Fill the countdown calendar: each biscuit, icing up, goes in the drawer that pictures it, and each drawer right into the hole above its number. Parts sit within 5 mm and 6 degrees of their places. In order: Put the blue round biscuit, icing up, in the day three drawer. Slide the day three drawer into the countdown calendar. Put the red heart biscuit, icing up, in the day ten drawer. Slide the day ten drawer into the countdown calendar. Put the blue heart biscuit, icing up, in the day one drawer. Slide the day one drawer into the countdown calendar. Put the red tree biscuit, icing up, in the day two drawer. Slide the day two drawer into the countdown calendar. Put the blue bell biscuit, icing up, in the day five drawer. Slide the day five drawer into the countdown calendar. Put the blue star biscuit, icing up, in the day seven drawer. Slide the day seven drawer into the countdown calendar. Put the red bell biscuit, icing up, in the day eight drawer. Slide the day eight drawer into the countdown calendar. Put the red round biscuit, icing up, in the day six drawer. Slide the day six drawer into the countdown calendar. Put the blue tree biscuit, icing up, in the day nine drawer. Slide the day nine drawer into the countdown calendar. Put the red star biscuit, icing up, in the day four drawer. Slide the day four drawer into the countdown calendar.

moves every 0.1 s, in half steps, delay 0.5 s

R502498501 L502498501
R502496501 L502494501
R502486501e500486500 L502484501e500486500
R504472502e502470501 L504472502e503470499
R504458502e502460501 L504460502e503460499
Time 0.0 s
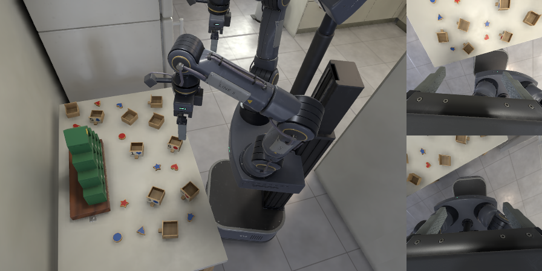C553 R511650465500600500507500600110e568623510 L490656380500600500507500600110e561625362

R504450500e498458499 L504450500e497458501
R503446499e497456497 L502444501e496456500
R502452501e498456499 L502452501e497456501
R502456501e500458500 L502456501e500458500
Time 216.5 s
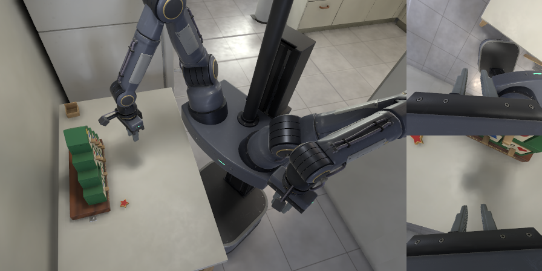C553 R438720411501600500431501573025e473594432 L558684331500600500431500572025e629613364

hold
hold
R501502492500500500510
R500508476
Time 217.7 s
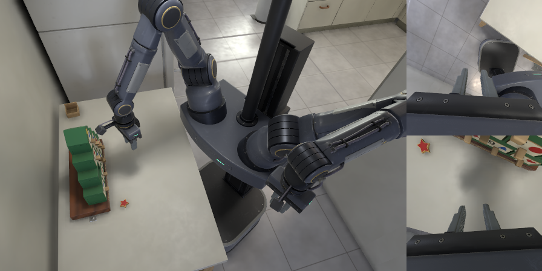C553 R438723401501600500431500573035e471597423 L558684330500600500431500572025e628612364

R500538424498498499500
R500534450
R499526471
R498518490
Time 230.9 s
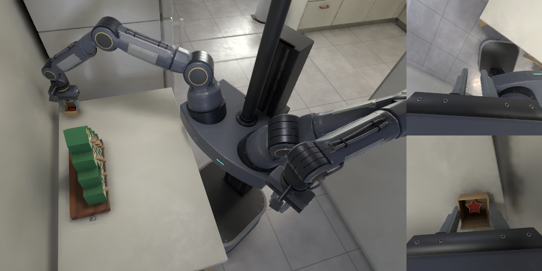C553 R356750468501600500400501499053e419645466 L558684331500600500431500572025e628612364

R501498503500570500500
R501498503500566500500
R501498503500568500500
R501498503500568500500
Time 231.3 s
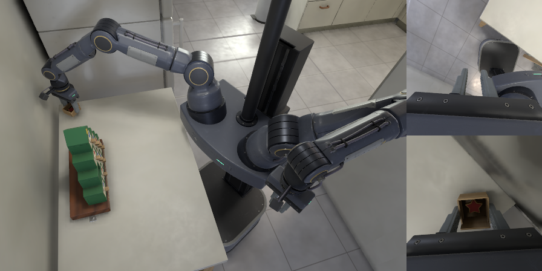C553 R356750469500600500412500547053e419645463 L558684331500600500431500572025e628612364

R501498503500566500500
R501498503500566500500
R501498503500568500500
R499498502500568500500
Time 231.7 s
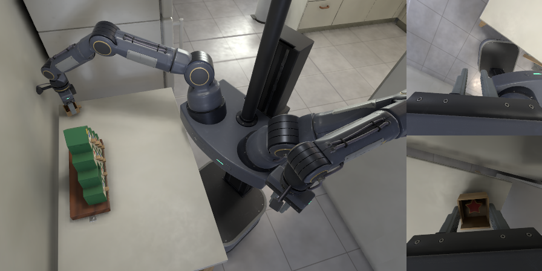C553 R355750469501600500447500585053e419646460 L558684331500600500431500572025e628612364

R499496502502568501500
R501496503502568501500
R501498503499566502500
R501504503499556502500
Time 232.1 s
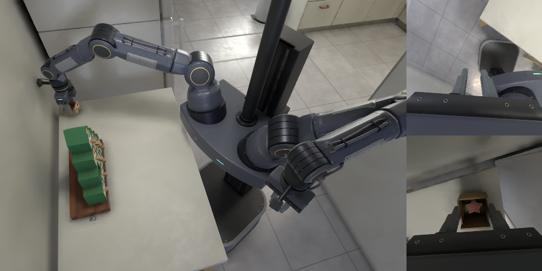C553 R355750470501600500495500600053e418647457 L558684331500600500431500572025e628612364

R502506501500544500500
R502506501500524500500
R502506501500510500513
hold
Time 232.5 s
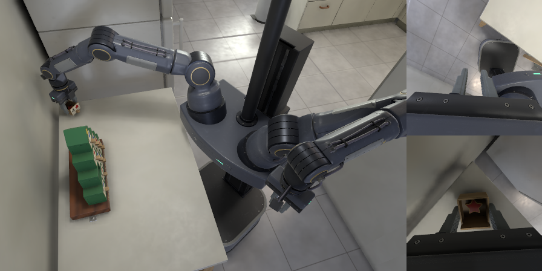C553 R355749470500600500545500589053e418647455 L558684331500600500431500572025e628612364

hold
hold
hold
hold
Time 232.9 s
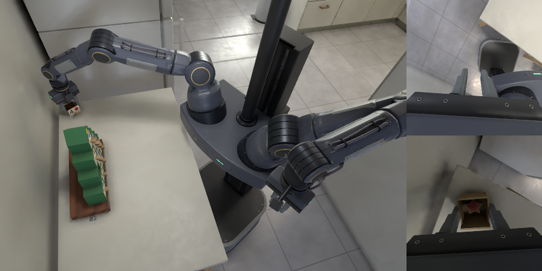C553 R355751470500600500567500574053e418649453 L558684331500600500431500572025e628612364

R502492501
R502484501
R502472501
R502462501
R504454500502500501500
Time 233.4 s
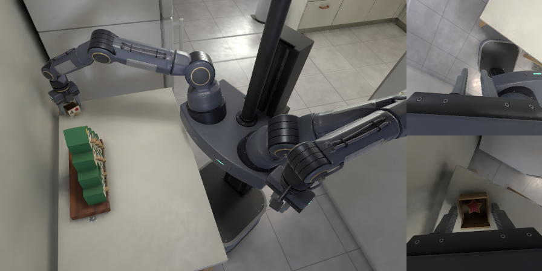C553 R355751470500600500568500574066e418649453 L558684331500600500431500572025e628613364

R505450498505500504464
R511458490511500514500e524444460
R521472483520500524500
R531486474531500533500
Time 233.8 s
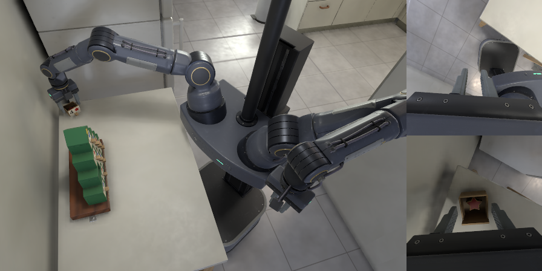C553 R355748470500600500568500574066e418647453 L558684331500600500431500572025e628612364

R536498472538500538500
R530508476532500536500
R522516484527500529500
R511516494514500517500
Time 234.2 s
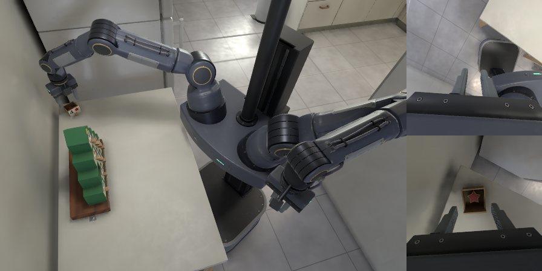C553 R356739469493600506568500574058e422638449 L558684331500600500431500572025e628612364

R505514498508500508500
R501508503
R502504501500500500500
hold
